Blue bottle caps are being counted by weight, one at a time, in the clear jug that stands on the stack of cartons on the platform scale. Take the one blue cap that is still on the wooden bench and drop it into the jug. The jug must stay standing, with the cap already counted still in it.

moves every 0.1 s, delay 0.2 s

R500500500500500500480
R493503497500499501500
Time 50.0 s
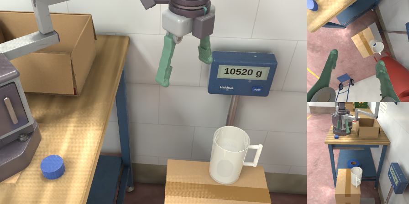C541 R511595379500600501576500565100

R482507493500498502500
R471511488500495504500
R461515485501491506500
R456518483502488508500
R454519482502487510500
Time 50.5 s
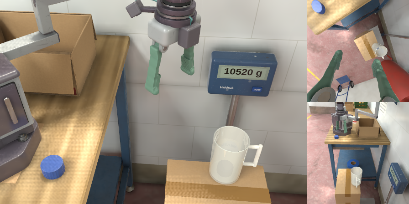C541 R502599375496600501572503569080

R454519483503486510500
R455519484504486510500
R455519484505487511500
R455521484506487511500
R455523485508489509500
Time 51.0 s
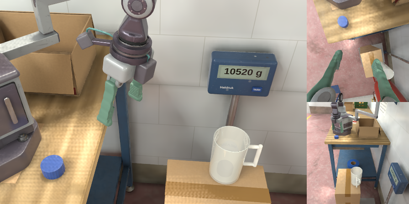C541 R477609366479598503552508585080

R454525486509491508500
R459525489508494507500
R466524492506496505500
R476520496504497503500
R485516499502498502500
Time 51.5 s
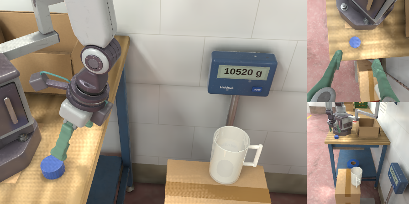C541 R454622358463592513536502593080

R493510500
R498504500
R500500500500500500500
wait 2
R497508501
R492520502
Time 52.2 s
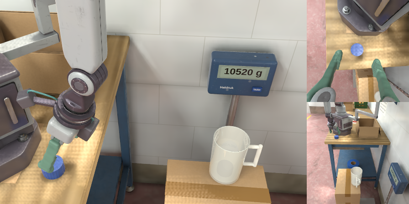C541 R448628357460591514534500594080

R488527503500501500500
R488529503
R491524503
R494516502500500500460
R496508502
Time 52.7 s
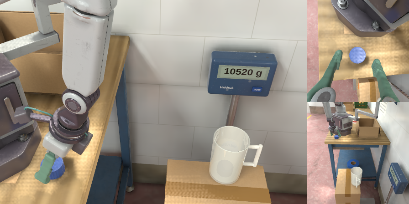C541 R443639359460591515535500594080

R498503501
R499501501
R499500500
hold
hold
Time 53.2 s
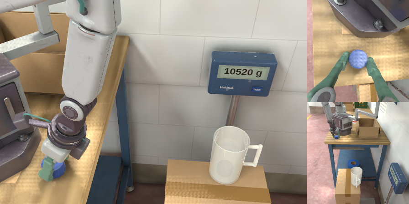C541 R442643359460591515535500594045

R500500500500500500494
hold
hold
R505490500500499500500
R512479501500497500500
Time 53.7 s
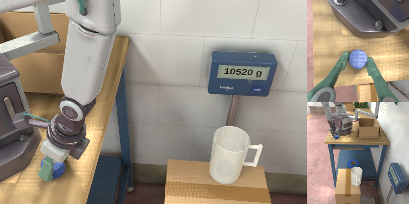C541 R442643359460591515535500594045

R523473505500493499500
R533473509499490497500
R542476513499488494500
R548481516499487492500
R551486519499488490500
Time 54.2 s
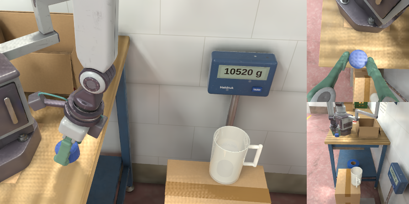C541 R456630363463593508521500598045

R551490520499489489500
R552493521499490487500
R552496521499491486500
R553499521500492486500
R553502522501493485500
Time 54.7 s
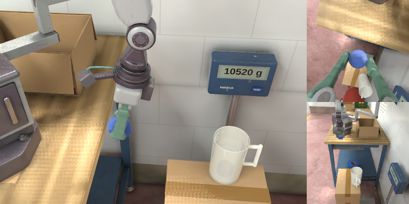C541 R480625373480598500502500600045

R552504523501494485500
R552506522501495485500
R552508522501495485500
R552511522502495485500
R551514522502496485500
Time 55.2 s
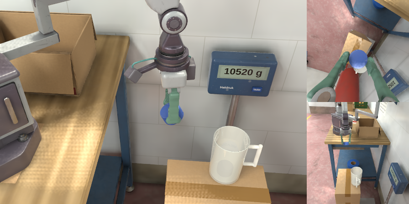C541 R508627385506600500491500600045

R549517522502497486500
R547521522502497488500
R545526520502497489500
R542532518502497490500
R537536516502498491500
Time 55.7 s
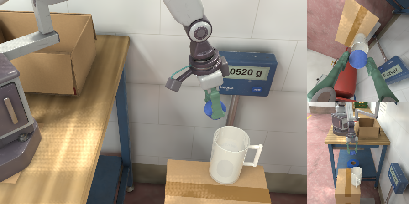C541 R534636397528596505483500599045

R527539512501499495500
R518538508
R509532503500500499500
R503523500
R501512499
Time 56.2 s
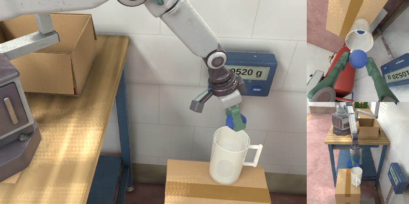C541 R549656405537592507481500598045

hold
R500501500
hold
R500502500
R500509499
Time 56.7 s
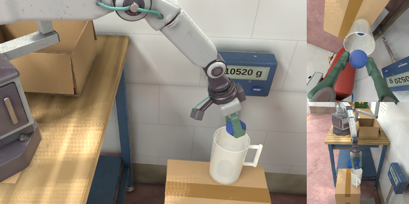C541 R550659405538592507481500598045

R500518499
R499523499
R500522499
R500516499
R500511500500500500511
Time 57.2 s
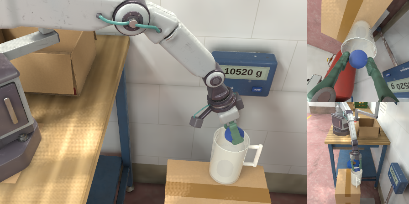C541 R550668404538592507481500598045

R500506500
R500503500
R501501500
hold
hold
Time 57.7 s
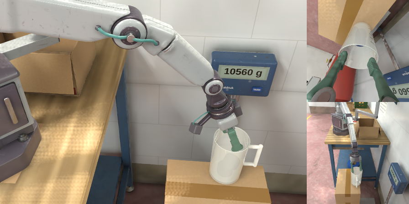C541 R550671404538592507481500598056

hold
R499489500
R499475500
R498462500
R496455499500500500540
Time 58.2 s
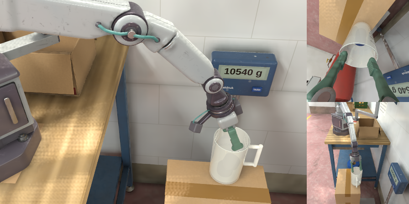C541 R550668404538592507481500598056

R494452499500500500540
R493455499500500500540
R493464499
R494475499500500501500
R497488499
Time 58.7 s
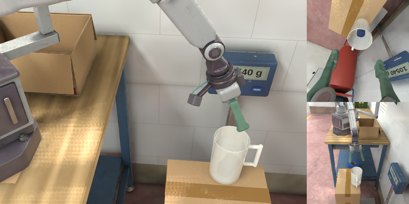C541 R547644404538592508481500598100

hold
R500500500
hold
hold
hold
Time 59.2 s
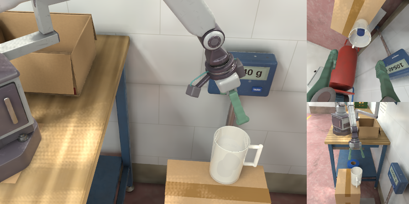C541 R546640403538592508481500598100

hold
hold
hold
hold
hold
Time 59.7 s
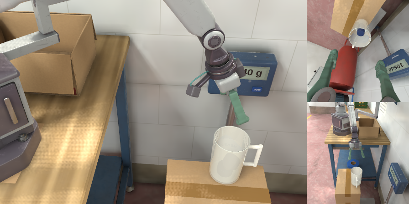C541 R546640403538592508481500598100

done
